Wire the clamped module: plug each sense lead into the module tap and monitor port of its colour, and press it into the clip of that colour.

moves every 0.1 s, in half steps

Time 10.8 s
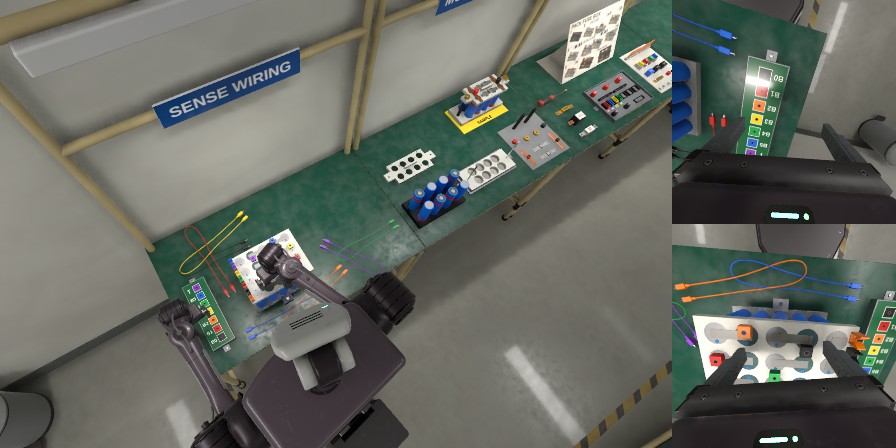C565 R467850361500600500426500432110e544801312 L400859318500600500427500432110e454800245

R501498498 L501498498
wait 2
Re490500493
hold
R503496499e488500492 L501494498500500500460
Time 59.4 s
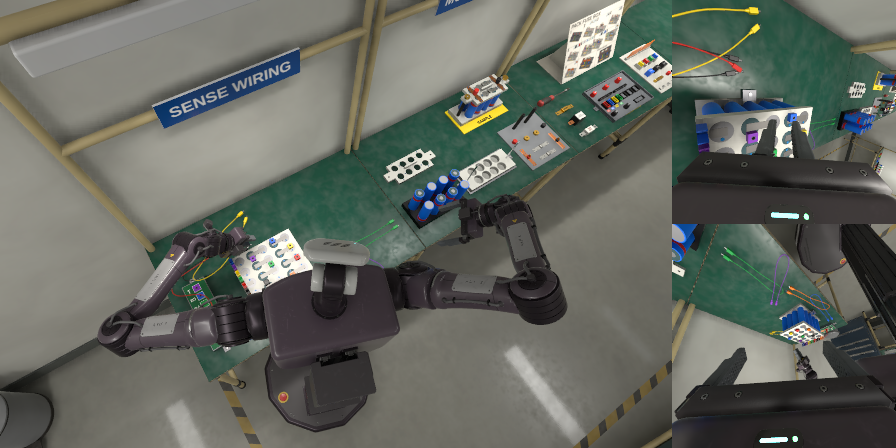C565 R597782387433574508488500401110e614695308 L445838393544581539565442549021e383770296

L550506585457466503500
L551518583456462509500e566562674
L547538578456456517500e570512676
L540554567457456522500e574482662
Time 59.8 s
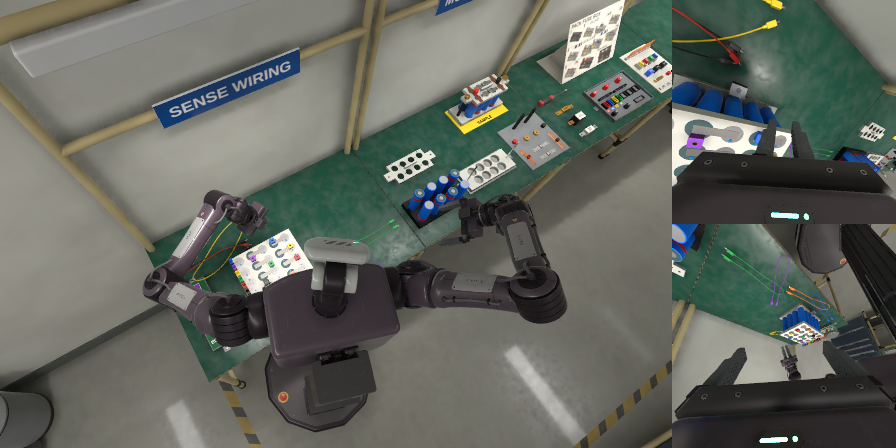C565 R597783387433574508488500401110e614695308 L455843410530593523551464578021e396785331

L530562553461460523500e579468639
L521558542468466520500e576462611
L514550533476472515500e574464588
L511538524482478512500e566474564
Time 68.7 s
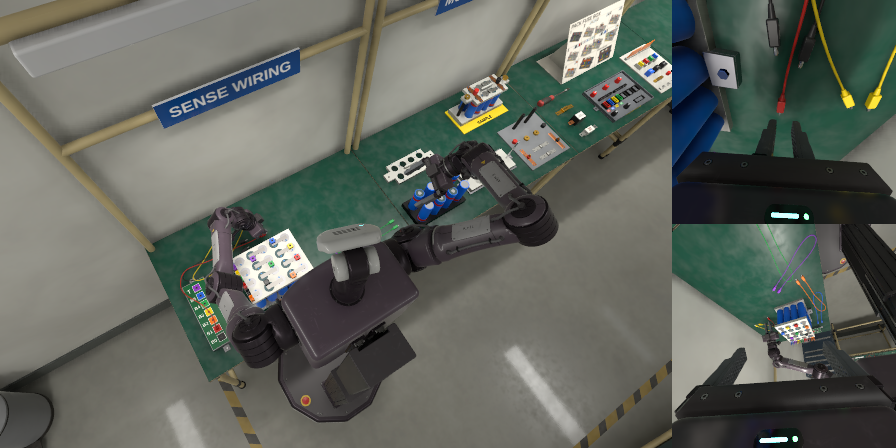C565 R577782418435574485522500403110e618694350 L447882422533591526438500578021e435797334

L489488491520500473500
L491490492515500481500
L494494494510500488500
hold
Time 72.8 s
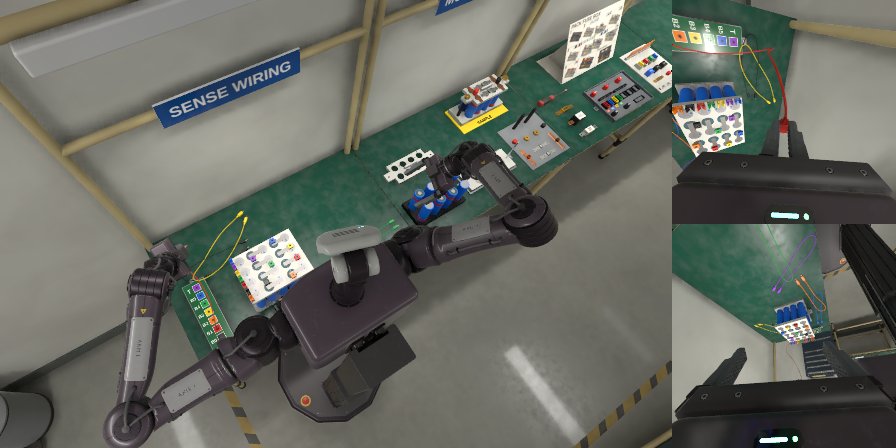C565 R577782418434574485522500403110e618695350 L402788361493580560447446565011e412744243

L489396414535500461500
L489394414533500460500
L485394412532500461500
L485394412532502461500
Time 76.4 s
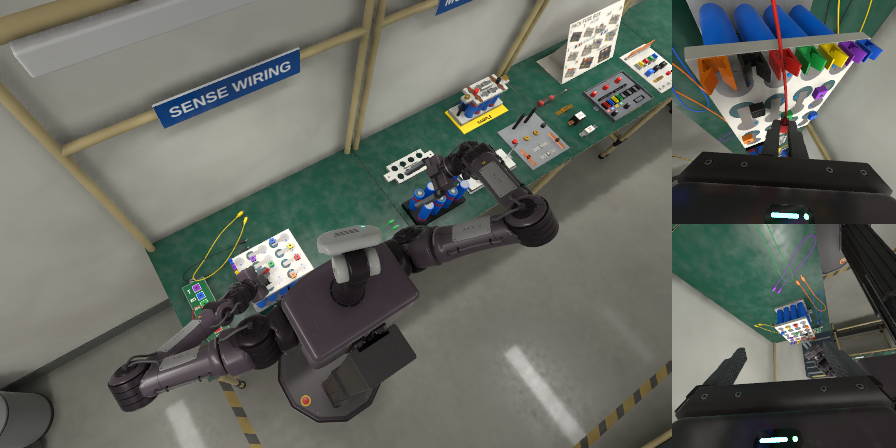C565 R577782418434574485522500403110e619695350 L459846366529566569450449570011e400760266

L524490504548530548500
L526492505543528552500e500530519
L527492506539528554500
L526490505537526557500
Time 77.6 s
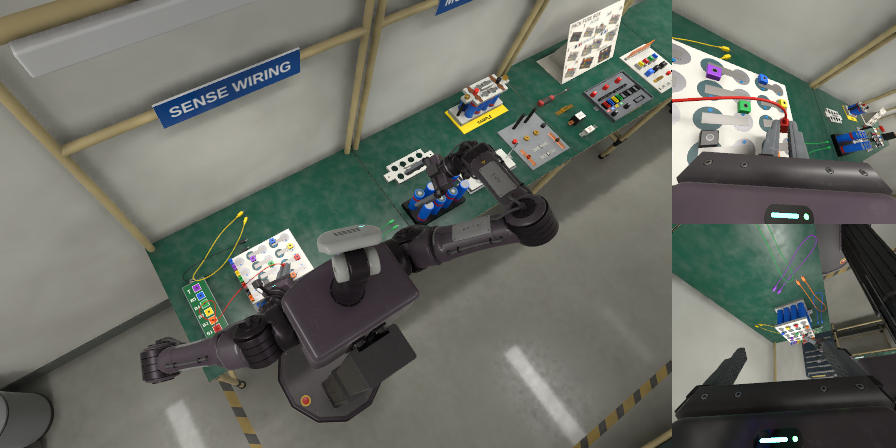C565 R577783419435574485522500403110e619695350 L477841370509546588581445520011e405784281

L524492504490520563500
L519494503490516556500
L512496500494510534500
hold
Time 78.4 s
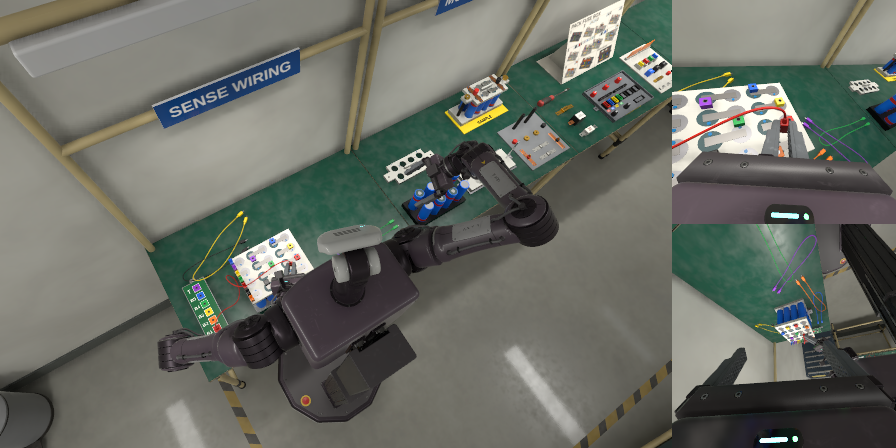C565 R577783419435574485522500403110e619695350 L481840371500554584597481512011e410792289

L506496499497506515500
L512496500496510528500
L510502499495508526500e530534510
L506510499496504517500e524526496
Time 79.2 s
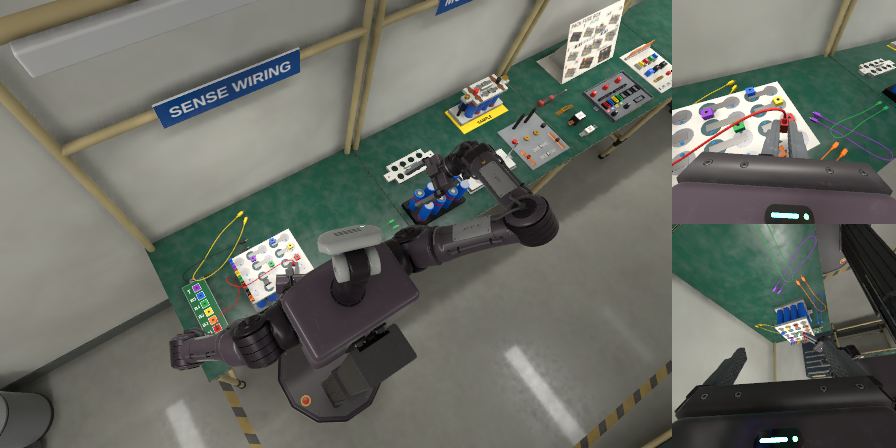C565 R577783419435574485522500403110e619695350 L483841371495556583600500506011e416799290

L504502517
L509504534
L510506540
L509510534
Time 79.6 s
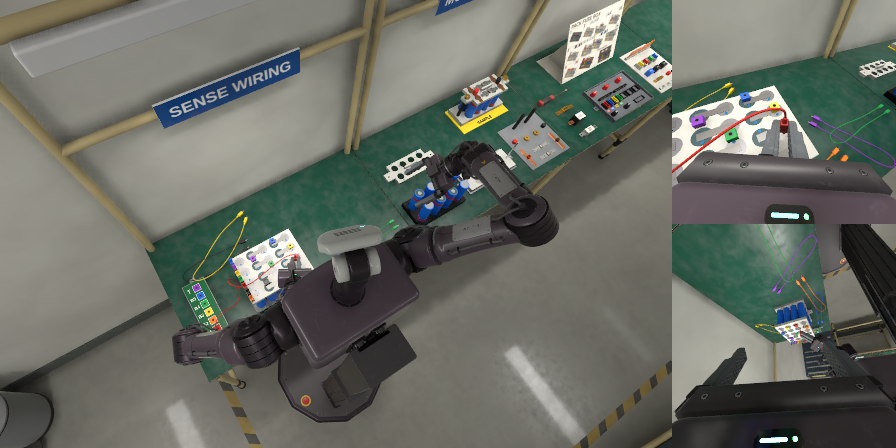C565 R577783419434574485522500403110e619695350 L484842378495556583600500506011e417800294

L505514522
L500516512
L500516504
L501514503
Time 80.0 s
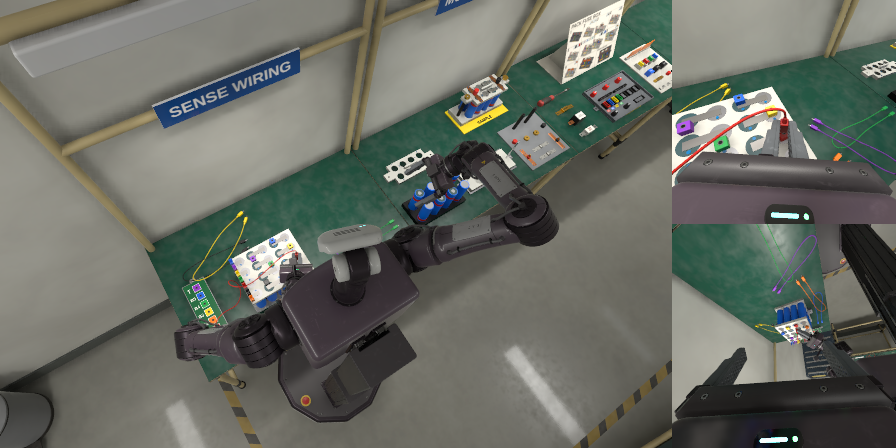C565 R577783419435574485522500403110e619695350 L485846382495556583600500506011e418800297

L500518500
L501522498
L499528497
L499532497
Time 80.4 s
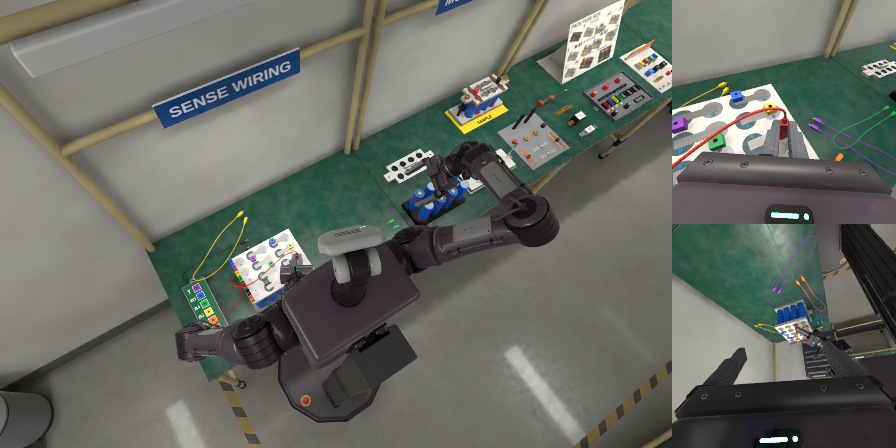C565 R577782418434574485522500403110e619695351 L485848382495555584600499506011e418801296

hold
L498526496
hold
hold
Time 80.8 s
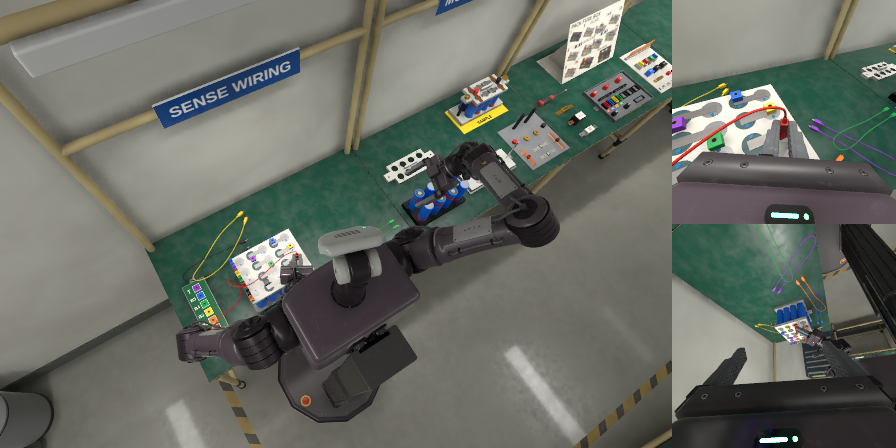C565 R577783418434574485522500403110e619695351 L485849382495553585600499506011e419801296

L498510496
L499498497
L500496496
hold
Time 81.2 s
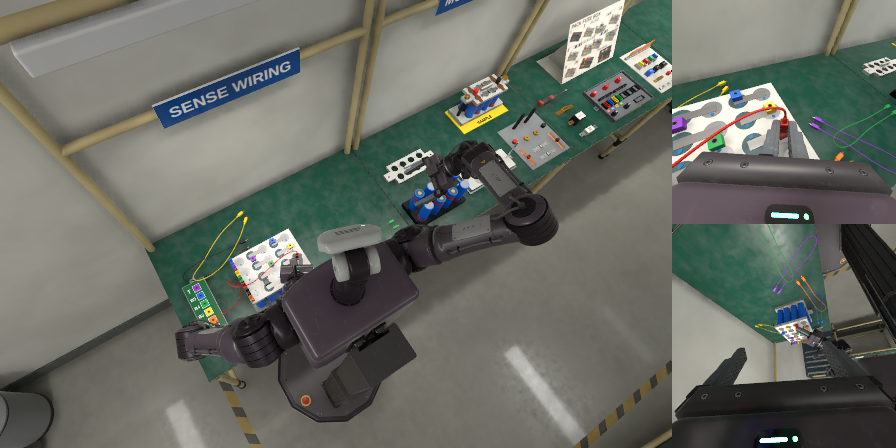C565 R577783419434574485522500403110e619695351 L485849382495556583600500506011e418801296

hold
hold
L500498496
L500500496500500500510
L500502496500500500507
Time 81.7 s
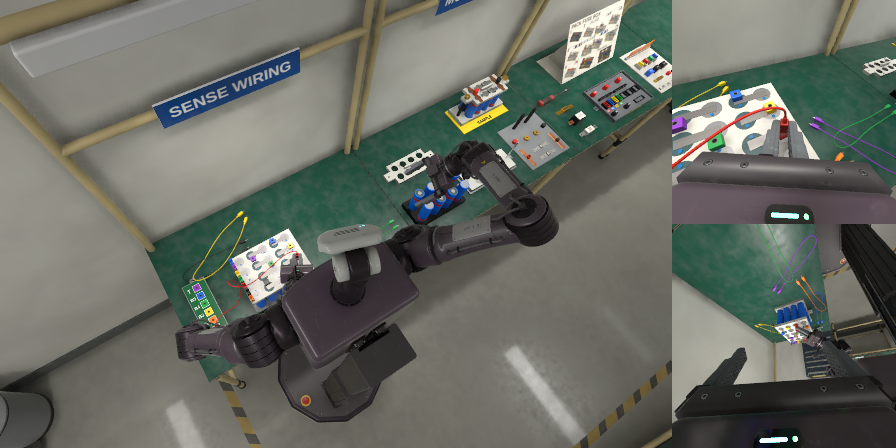C565 R577782419434574485522500403110e619695350 L485849382495556583600500506011e418801296

hold
hold
hold
hold
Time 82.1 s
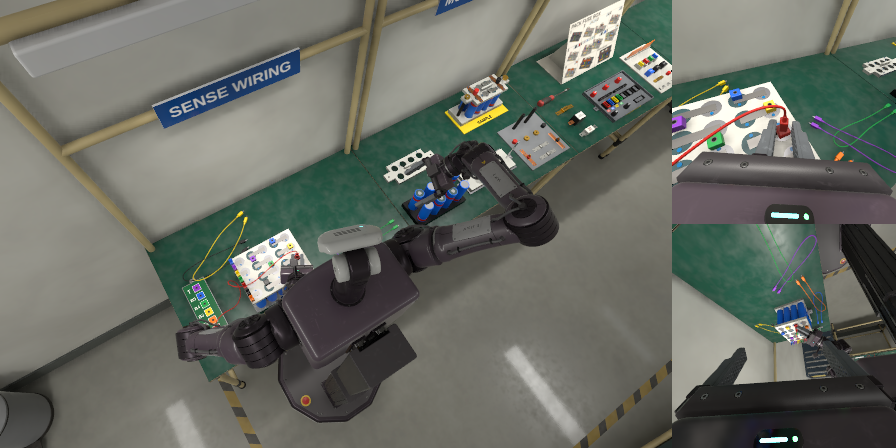C565 R577783419434574485522500403110e619695350 L485849382495556583600500506021e418801296

L497496493
L496480476501500498500
L492464457500498496500e486488481
L469456442495496485500
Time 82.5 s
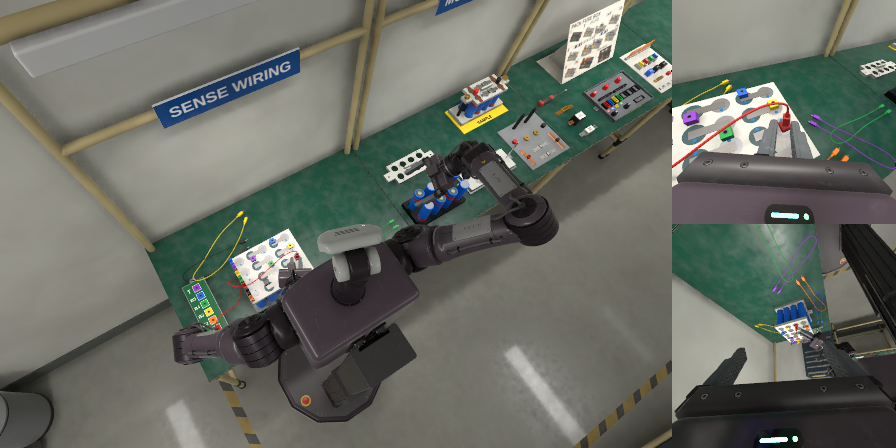C565 R577783419434574485522500403110e619695350 L484844376496557582600497507018e417800294

L441458436490492475500
L427470448486490470500
L425486466483490470500e440366416
L428496475481488471500e462372426
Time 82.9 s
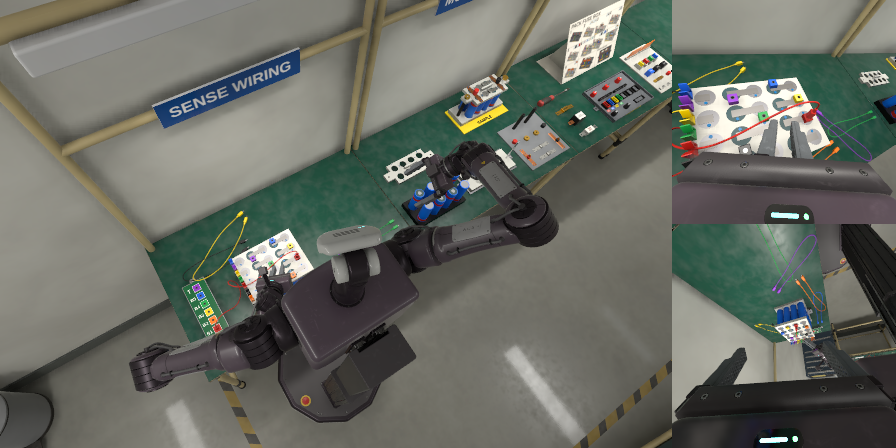C565 R577782418434574485522500403110e619695350 L470839367503564577597479514018e402776276

L443502477475488479500e480402446
L458504480470490488500
L463504481468490494500
L461502479467490495500e487466527
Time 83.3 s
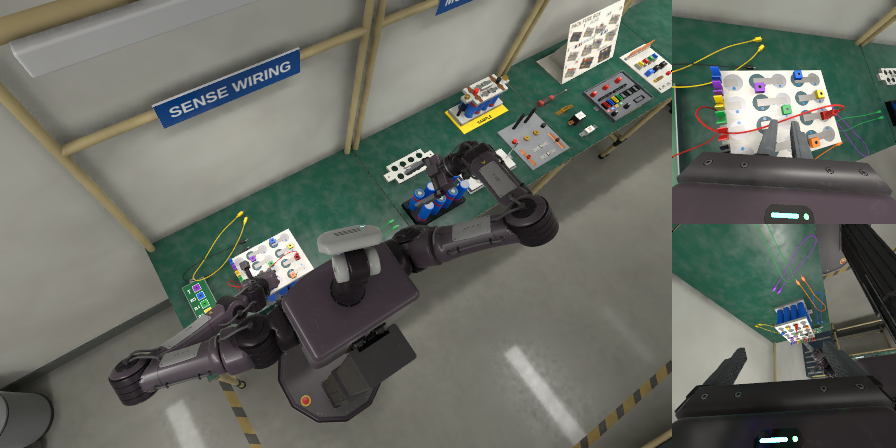C565 R577783419434574485522500403110e619695350 L459839362504579561592473529018e399761269

L461504479463490498500e480472561
L460504481462490499500e481470581
L460502481460488500500e483470589
L458502477455488500500e491476584
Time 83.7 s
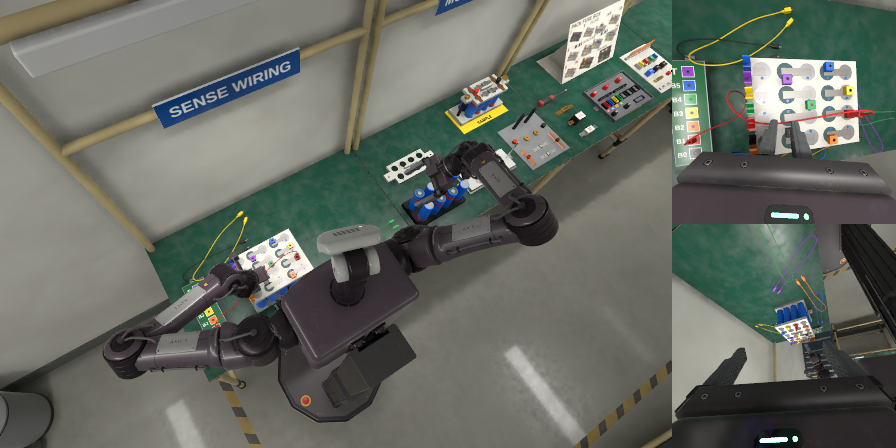C565 R577783419435574485522500403110e619695351 L450839358501593536589482543018e396754282

L457500475452488500500e496476581
L461500475455488500500
L468498479460490500500
L478506486471492500500e502482552
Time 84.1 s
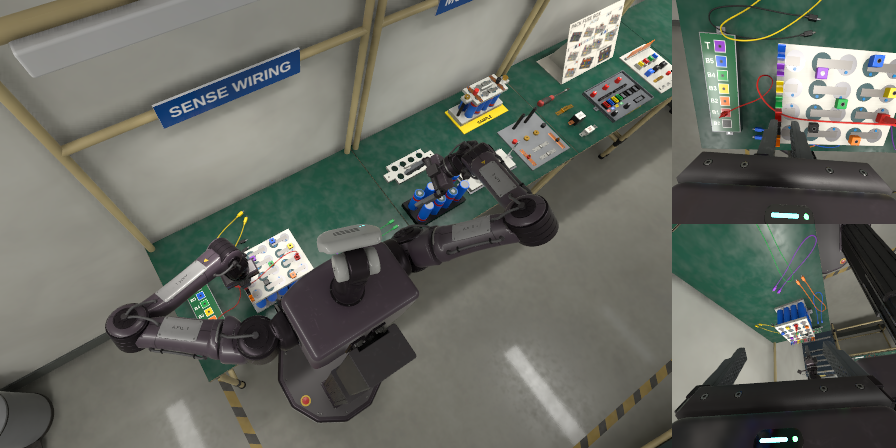C565 R577783419435574485522500403110e618695350 L442839354500600506584497554018e395750296

L487514491484496499500e504484534
L493514493491498499500
hold
hold
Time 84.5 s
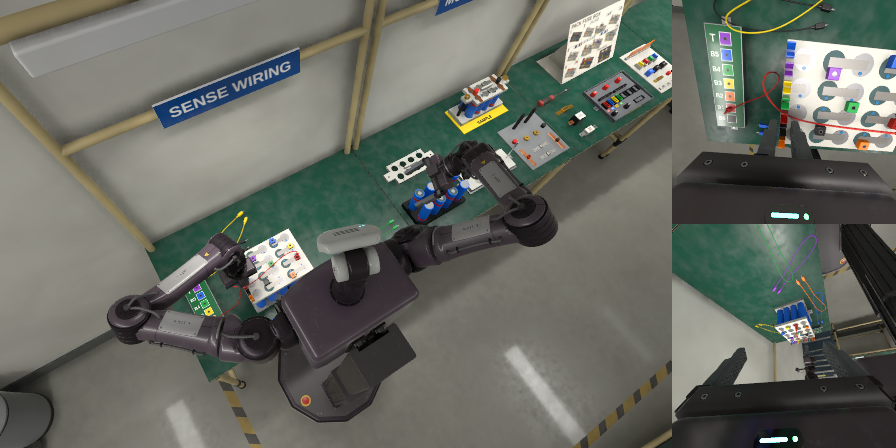C565 R577782419434574485522500403110e618695350 L440842353500600500583500555018e396748300

hold
hold
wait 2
L501502498
hold
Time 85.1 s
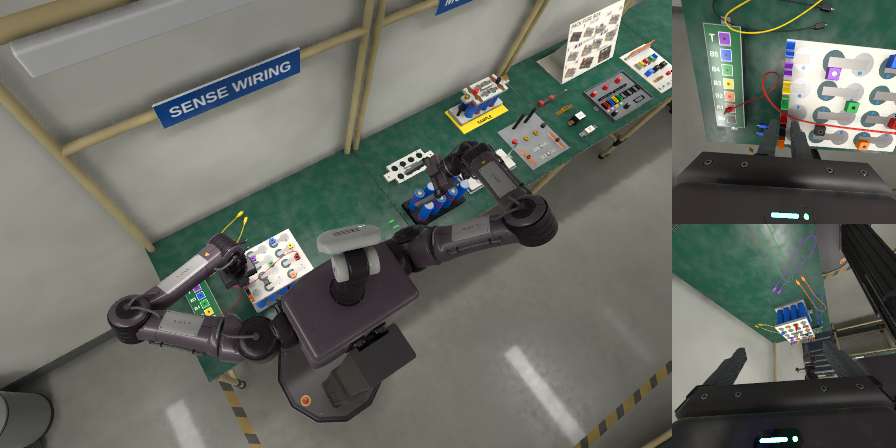C565 R577783419434574485522500403110e618695350 L441842353500600500583500555018e396748301

L499500497
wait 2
L499516497
L499532497
L499538497
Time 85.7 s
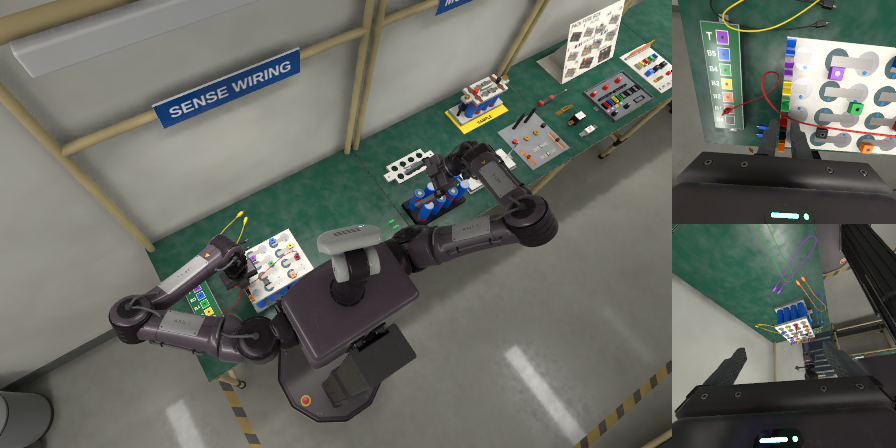C565 R577783419434574485522500403110e618695350 L441846353500600500583500555018e396750301

L499534497
L499532497
L499528497
L499518497
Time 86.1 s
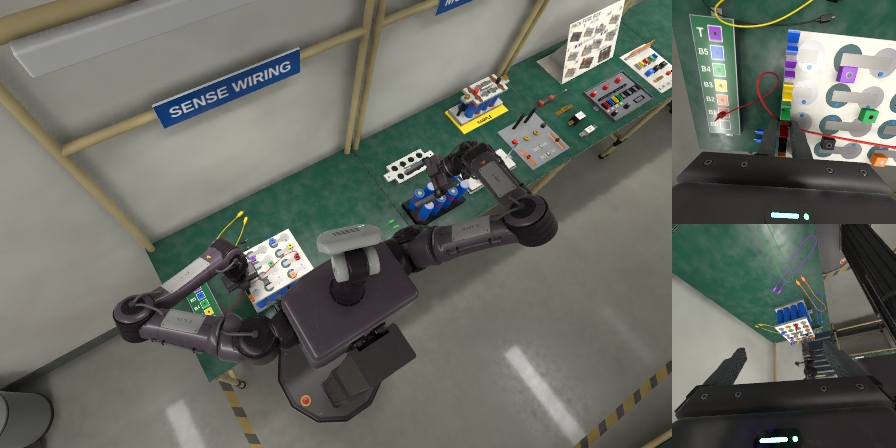C565 R577783419435574485522500403110e618695350 L441852353500600500583500555018e396753302

hold
hold
hold
hold
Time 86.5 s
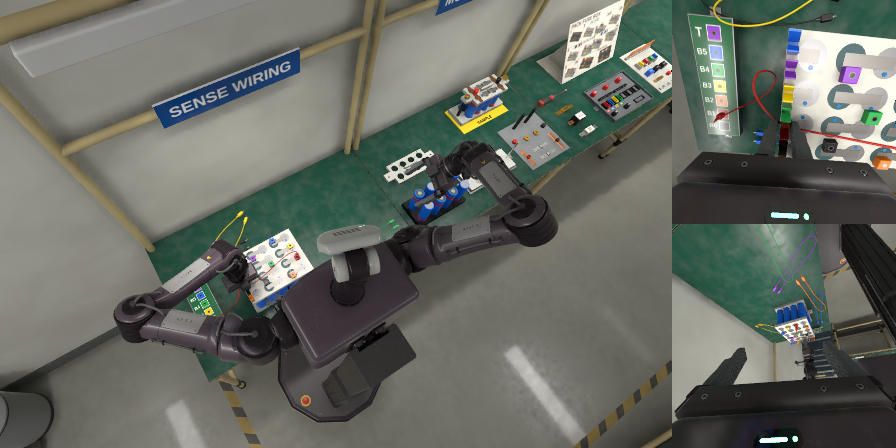C565 R577783419434574485522500403110e618695350 L440854353500600500583500555018e396754302

L504496493
L507490490
L504484491
L500478496
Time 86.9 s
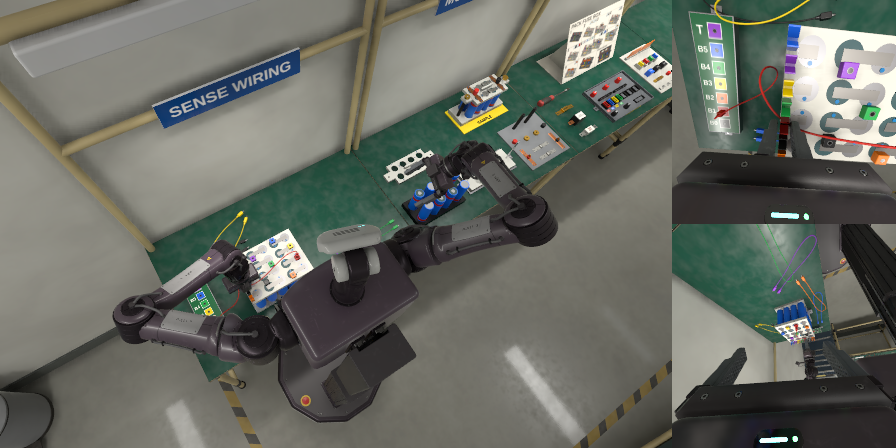C565 R577783419434574485522500403110e618695350 L441852352500600500583500555018e396753301

L498470499
L496462502
L496460502
L498464503e501478503
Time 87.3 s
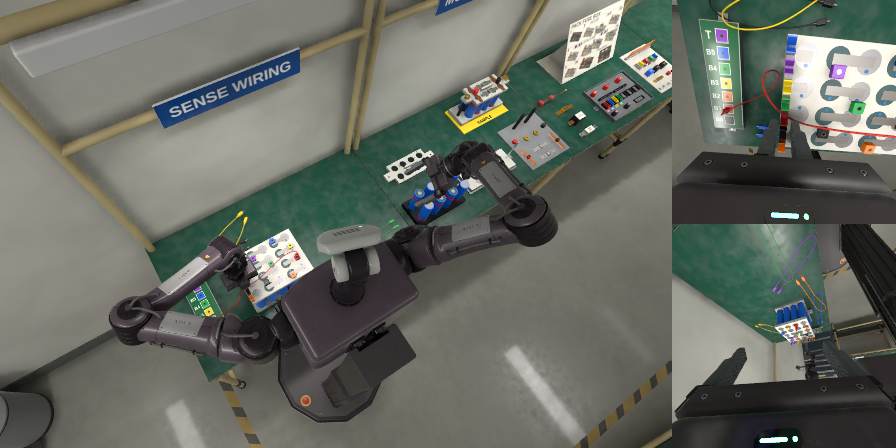C565 R577783419434574485522500403110e618695350 L441844353500600500583500555018e396750300

L497480501
L498494499
hold
hold
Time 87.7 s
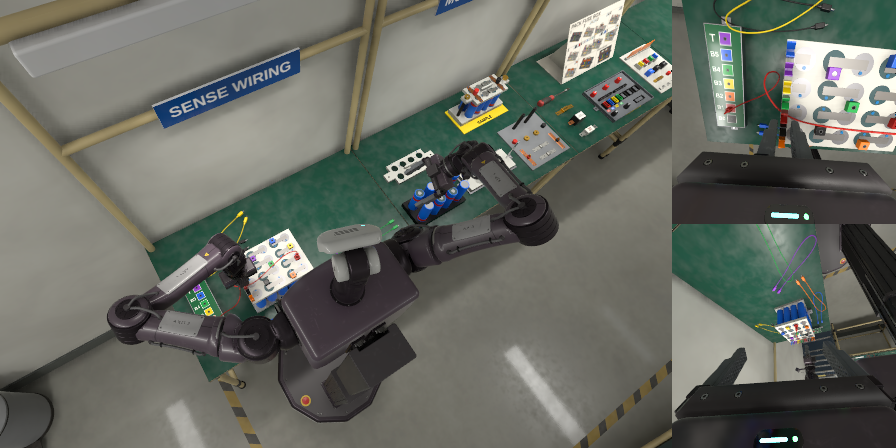C565 R577783419434574485522500403110e619694350 L440842353500600500583500555018e396748300

Re501502503 L507472500501496498506e501474506
L521450504502488497500e502448511
L549462513505472492500e502460518
L576488518508456484500e506494528
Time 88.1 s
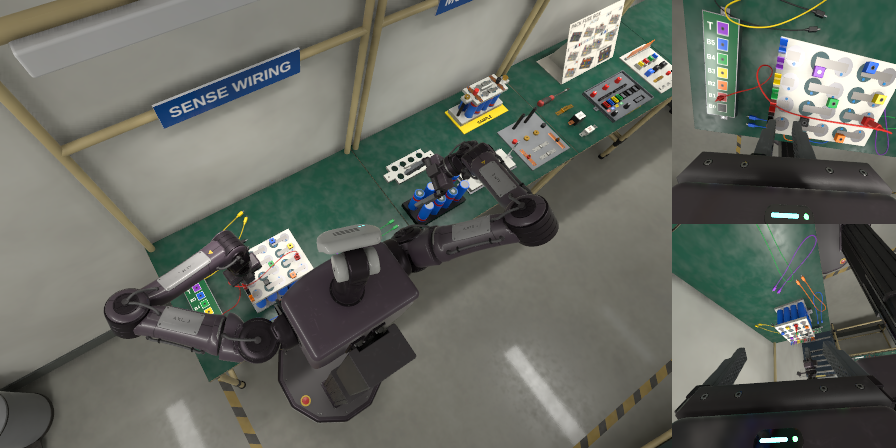C565 R577782418435574485522500403110e619694350 L446835355503600503577496564023e396741303

L595500526511444479500e505524532
L605504532514436475500e505540537
L610506533512434474500e510542547
L610504533512434474500e515542555
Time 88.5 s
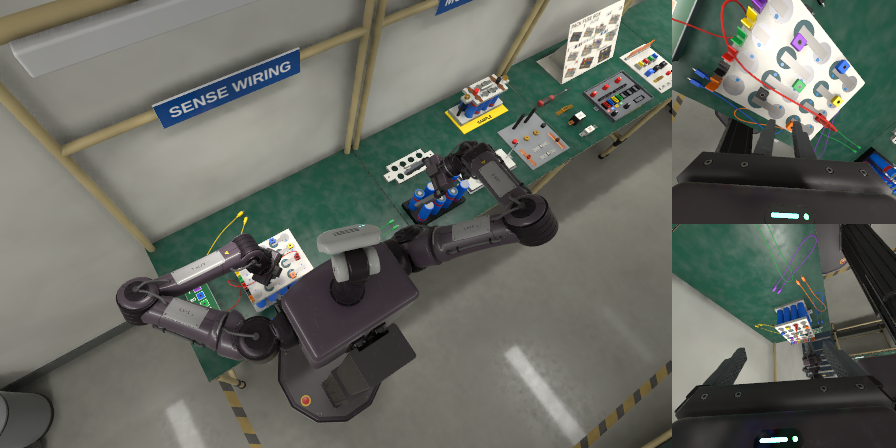C565 R577783419435574485522500403110e619695350 L471836362518597518533477592024e398748311

L613502532511434472500e521542559
L613502532511434469500
L611502531506436466500
L610502533502438461500
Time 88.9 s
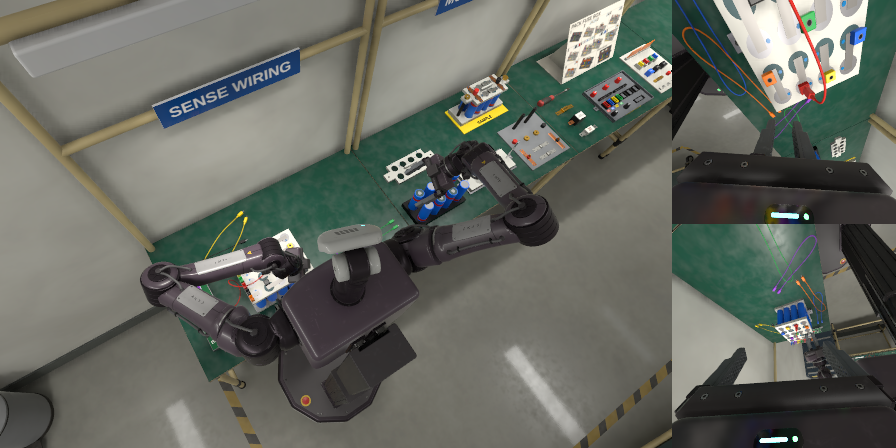C565 R577783419434574485522500403110e619695350 L496837370528590534479471594024e405758325

L610502533499442457500e539568539
L606502531500444455500e543570530
L599502528499446457500e544572521
L591502525499452461500e545570515
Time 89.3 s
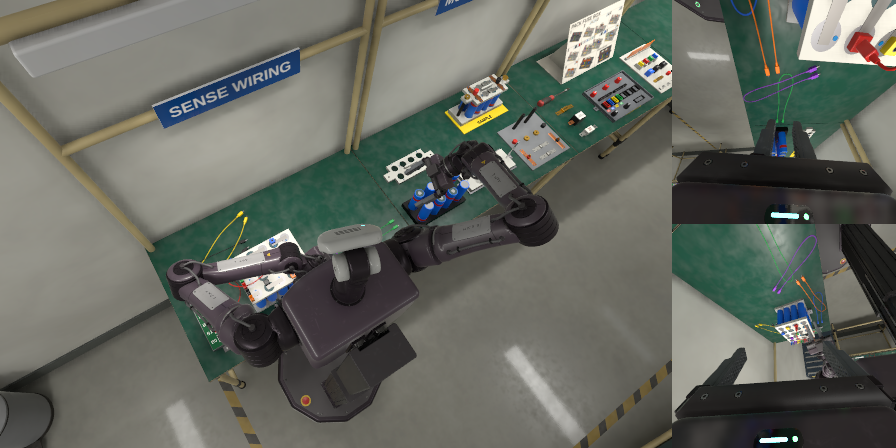C565 R577783419435574485522500403110e618695350 L519837377538580547436486576024e414774333

L574500522501460469500e543560511
L558500516500468474500e536546507
L540500512500476481500
L526500507500484488500
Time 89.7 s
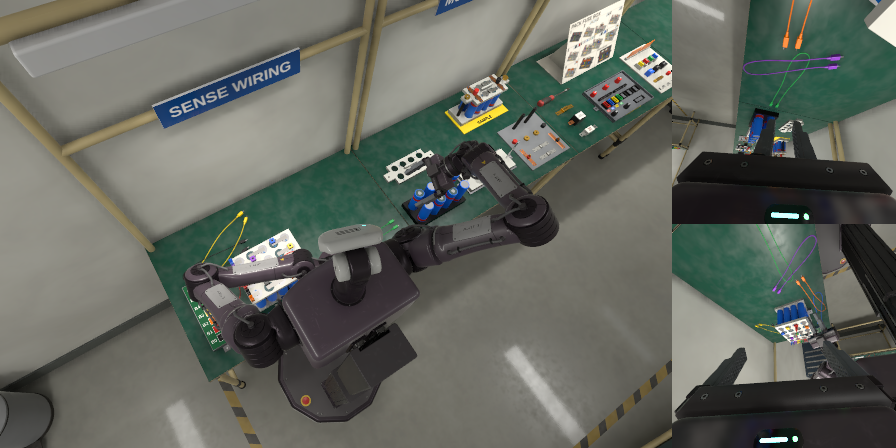C565 R577783419434574485522500403110e618695350 L531837381540573555420499559024e422785335

L513500501
L504500498501498498500
hold
hold
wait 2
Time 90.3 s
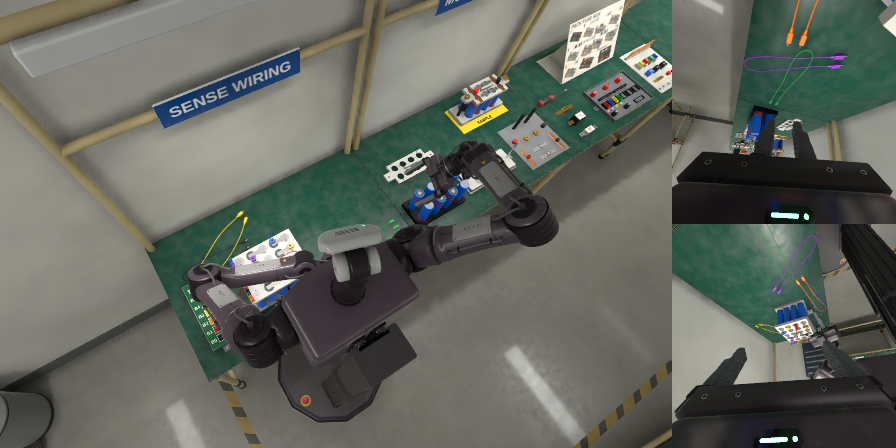C565 R577783419434574485522500403110e618695350 L532837382540572556418500558024e424786335

R499504497 L498504496
R499516497e501516506 L498516496e498514499
R499530497e501534503 L498532499e500532500
R499544497e501544506 L499544497e500542500
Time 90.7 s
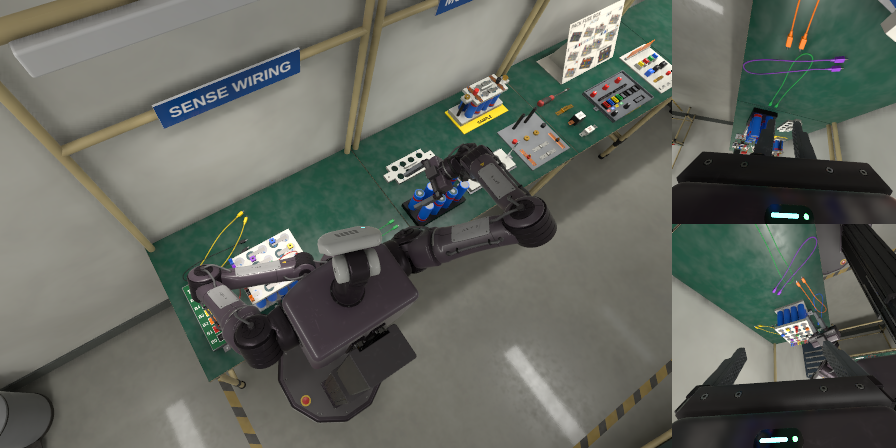C565 R577785419434574485522500403110e619698351 L532840381540572556418500558024e424789335

R499548497e502544508 L499548497e500542500
R499544497e501542506 L499546497e500542500
R498540496e501542503 L499542497e500542500
R499538494e501542503 L499540497e500542500
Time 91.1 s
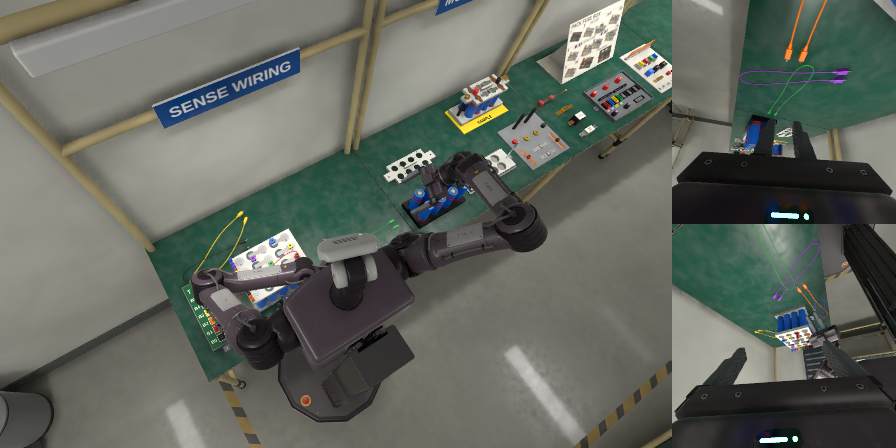C565 R577797419434574485522500403110e619708351 L532852382540572556418500558024e424798335

R500534496e501540503 L499536497e500540500
R499524497e498536499 L499524497e502540501
Re498522499 Le502524501
L499500497
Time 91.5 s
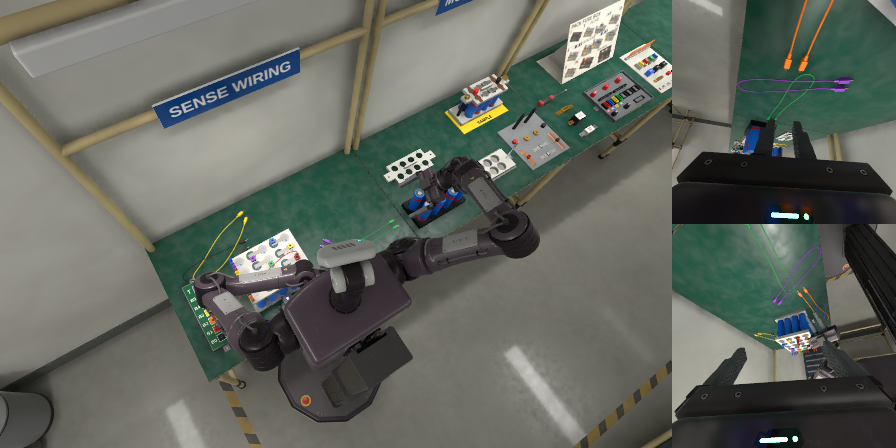C565 R577803419434574485522500403110e619715350 L532857382540572556418500558024e424806335

hold
hold
hold
L501478498
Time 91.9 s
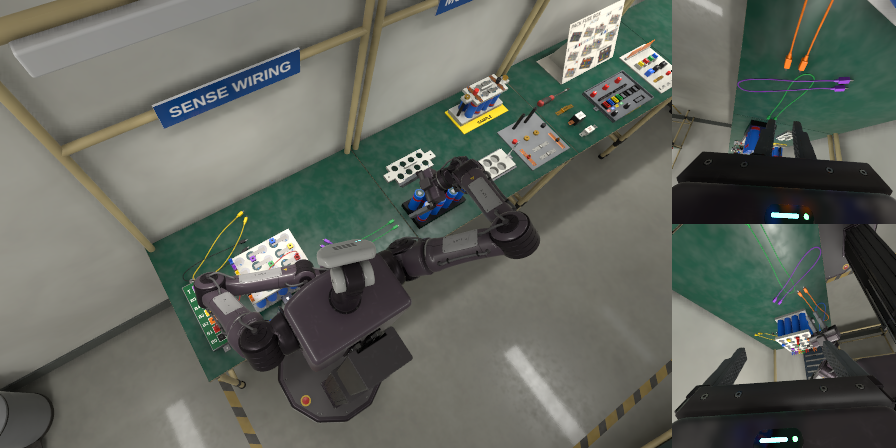C565 R577802419434574485522500403110e619714350 L532857381540572556418500558024e424805335

L501470498
L503522499
L502584501e500492507
L497604501501500498500e506492513
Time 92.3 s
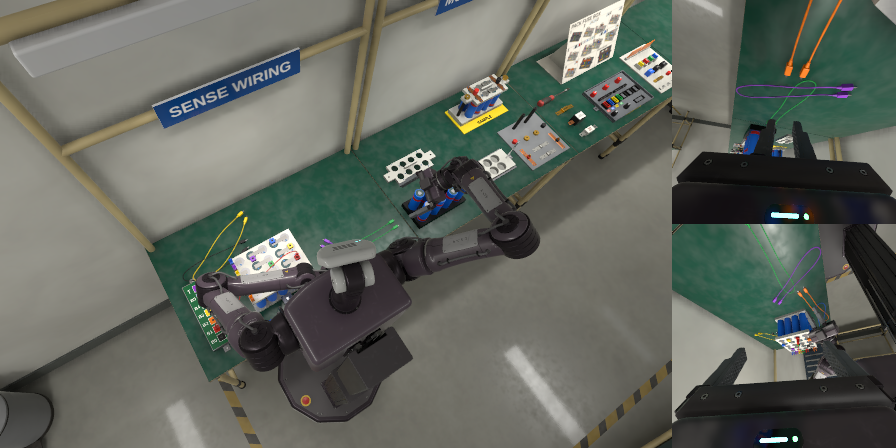C565 R577802419434574485522500403110e619714350 L533865382540573556418500558024e424806335

L496596500e514502511
L497576498e516508508
L499550497
L500524496
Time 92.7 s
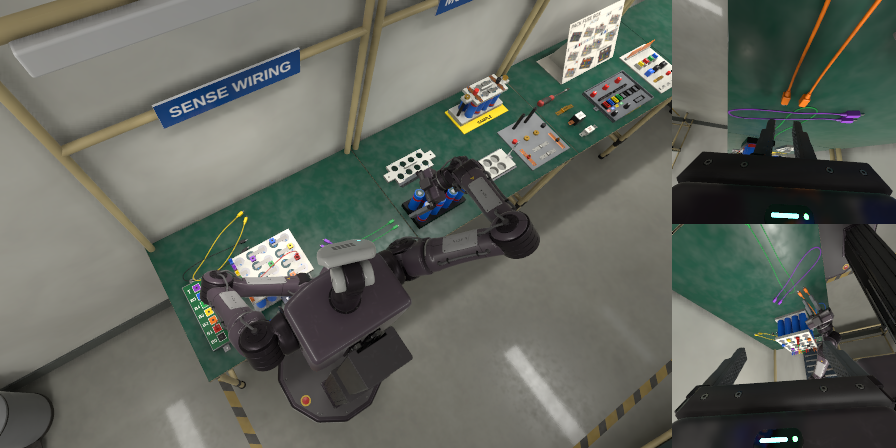C565 R577802419435574485522500403110e619714350 L532880382540572556418500558024e427807337

hold
L499500497
hold
L498502499
L499514497502498501500
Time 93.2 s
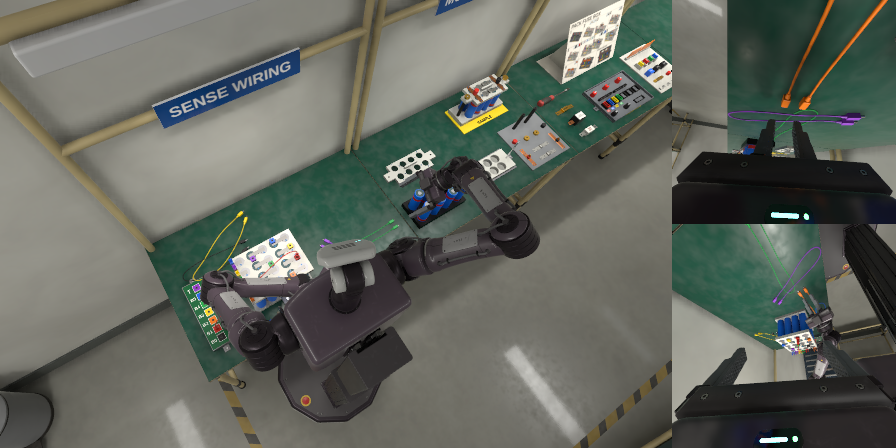C565 R577802419434574485522500403110e619714350 L532880382540572557418500558024e427807337

L498528496
L498534496
L498532496
L498528496
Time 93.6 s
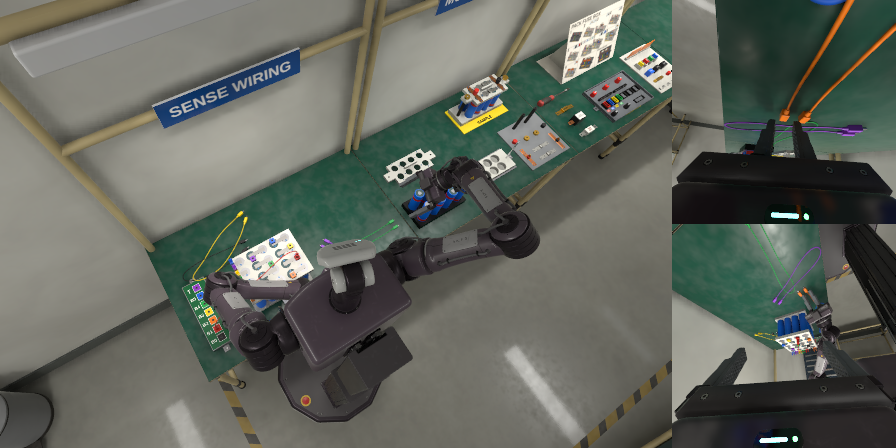C565 R577802419434574485522500403110e619714350 L532886382540572557418500557024e430810337

L499520497
L499510497
hold
L499500497
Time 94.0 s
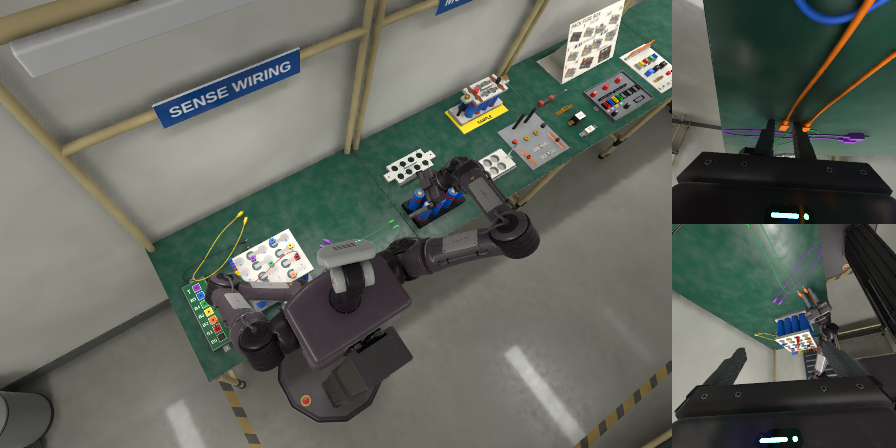C565 R577803419434574485522500403110e619714350 L532890382540572557418500557024e430811337

L499500497500500500476e503496507
hold
hold
hold
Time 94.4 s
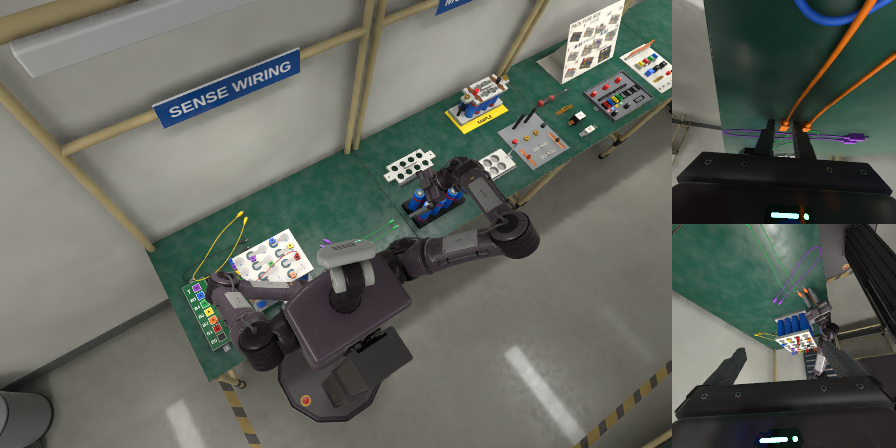C565 R577803419434574485522500403110e619715350 L532890382540572557418500557017e431810337

hold
hold
L499494502
L505474515
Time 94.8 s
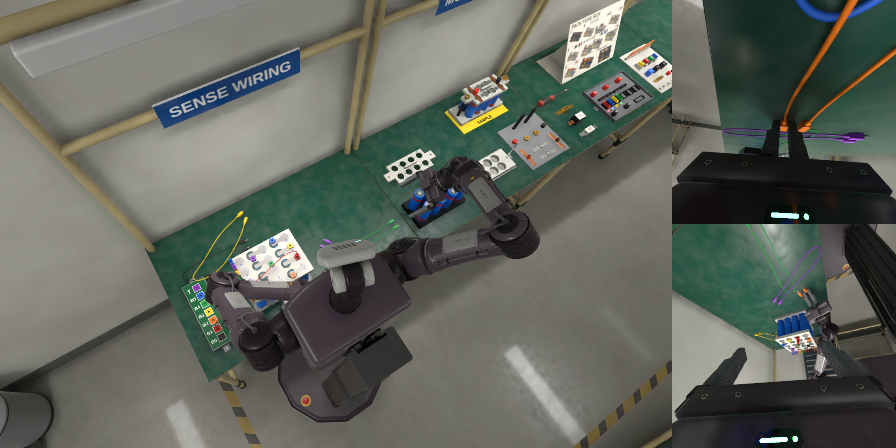C565 R577802419434574485522500403110e619715350 L532889382539572557418500557011e431810337

L510454533503500499500
L515448557506502499500
L522452581509502497500e519486526
L526462596510502495500e529486533
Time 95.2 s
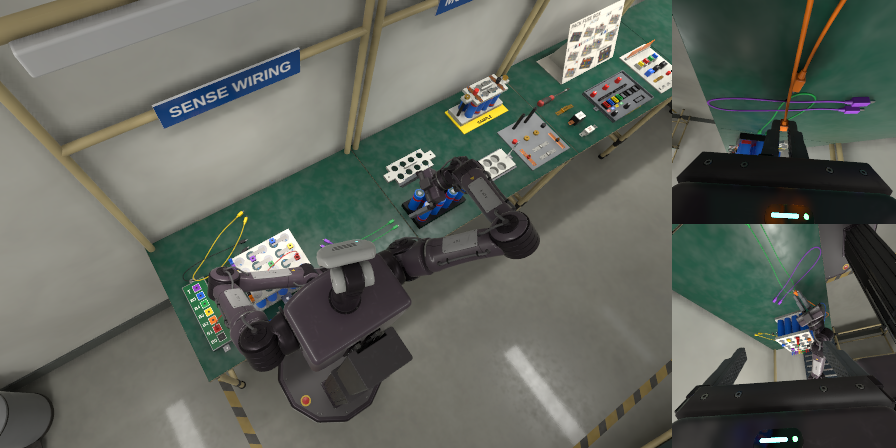C565 R577802419434574485522500403110e619715350 L535880394541569560418498558011e432808341

L527468601512504496500e534490532
L526472600512504496500e538492529
L525470597513504494500e540490531
L525462595513504494500e541488529
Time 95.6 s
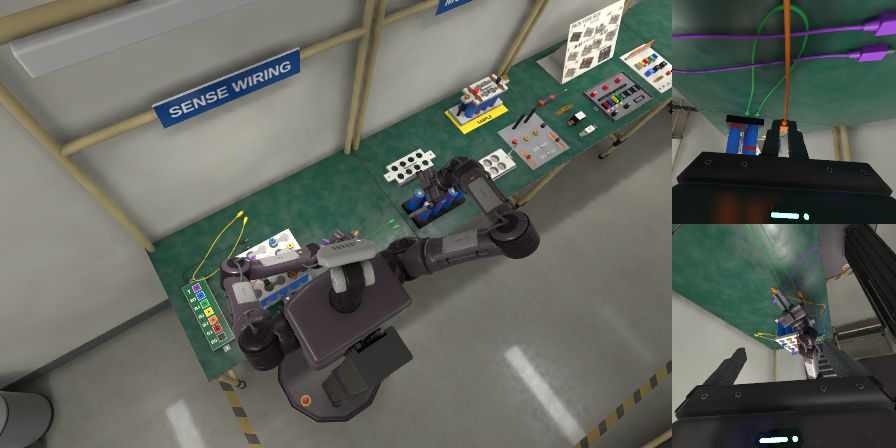C565 R577803419435574485522500403110e619715350 L542873420546561565420496560011e440805347

L524452592515504495500e539484528
L520436580515504495500e530478527
L516422567516502494500e519474522
L510406551516502494500e504466519
